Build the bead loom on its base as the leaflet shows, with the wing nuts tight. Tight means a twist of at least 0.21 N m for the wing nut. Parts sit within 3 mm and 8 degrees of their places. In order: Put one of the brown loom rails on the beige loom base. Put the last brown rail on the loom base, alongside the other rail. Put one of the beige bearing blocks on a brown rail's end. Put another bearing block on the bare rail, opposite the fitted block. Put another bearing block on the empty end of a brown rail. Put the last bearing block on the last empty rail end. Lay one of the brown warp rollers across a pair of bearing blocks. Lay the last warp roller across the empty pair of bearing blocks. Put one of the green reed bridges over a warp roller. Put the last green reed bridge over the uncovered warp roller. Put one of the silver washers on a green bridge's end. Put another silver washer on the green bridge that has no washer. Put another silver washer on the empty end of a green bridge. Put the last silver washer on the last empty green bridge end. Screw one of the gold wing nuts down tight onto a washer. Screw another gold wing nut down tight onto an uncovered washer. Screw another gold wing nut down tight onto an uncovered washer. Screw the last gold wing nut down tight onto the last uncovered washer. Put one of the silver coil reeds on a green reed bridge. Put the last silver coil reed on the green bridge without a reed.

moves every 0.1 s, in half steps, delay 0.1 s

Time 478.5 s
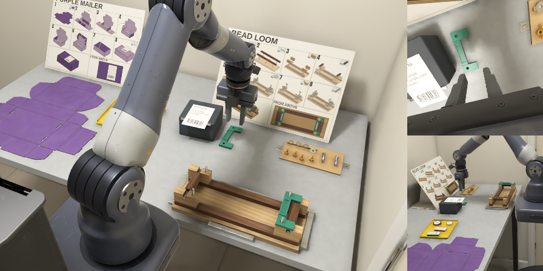C539 R529673482502600504592500460032e493561424

R489550529498500502500
R495540510496500502500
R500526500
hold
hold
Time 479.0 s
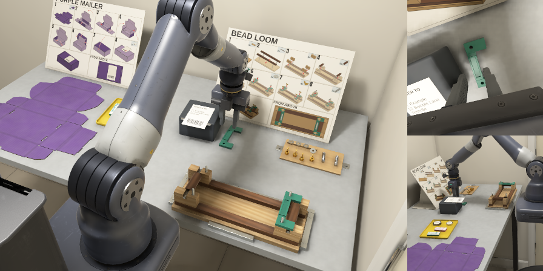C539 R526685490500600500591500460032e495571434

R500498498
hold
R500508498
R498524496
R498536496
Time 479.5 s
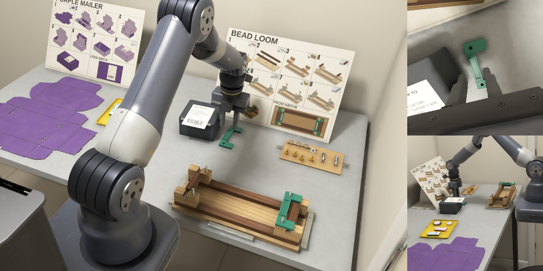C539 R526686490500600501592500460032e495571434

R500538498500502500500
R500530498
R500522498500500500500
R500512498
hold
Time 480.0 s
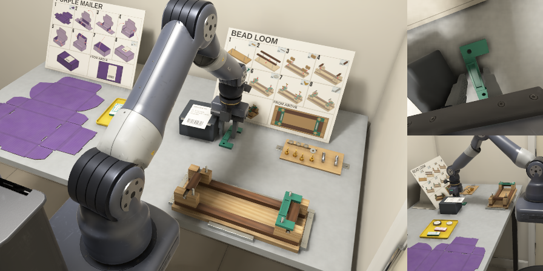C539 R526695490500600500591500459032e497576437

R500498498500500500468
R500498498
hold
hold
hold
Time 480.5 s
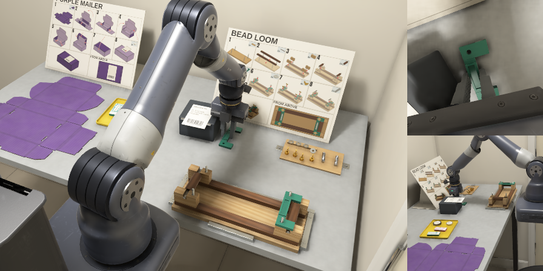C539 R526695490500600500591500459019e497576437

hold
R500486498500504500500
R500462496500512500500
R497434488500532500500
R492416477500558500500
R486412461500578500500
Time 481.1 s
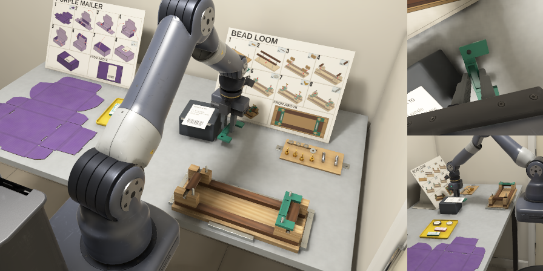C539 R526685488500600500582500443018e495571434

R483426445500586500500
R480442434500590500500
R477456426500592500500
R475468424500592500500
R475478424498592500500
